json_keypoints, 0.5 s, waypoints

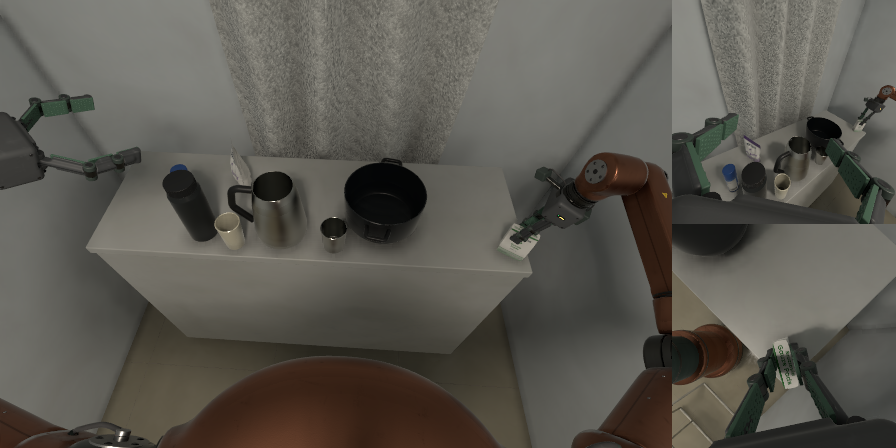R 615 -442 95, 13 21 -97, 86 -51 1, 25. L 527 407 460, 75 -58 -31, -65 -75 -16, 138. Camera 76 5 847, 58 4 -81, 6 -100 0
{"right": {"points": [599.2, -467.2, 210.8, 595.5, -430.8, 94.4, 633.9, -453.4, 94.6]}, "left": {"points": [437.0, 476.7, 497.6, 476.0, 347.9, 447.3, 578.1, 465.7, 472.9]}}

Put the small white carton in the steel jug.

{"right": {"points": [604.1, -328.0, 335.6, 608.7, -291.8, 219.6, 638.9, -316.9, 219.6]}, "left": {"points": [436.9, 476.8, 497.6, 475.9, 348.0, 447.2, 578.0, 465.8, 472.9]}}
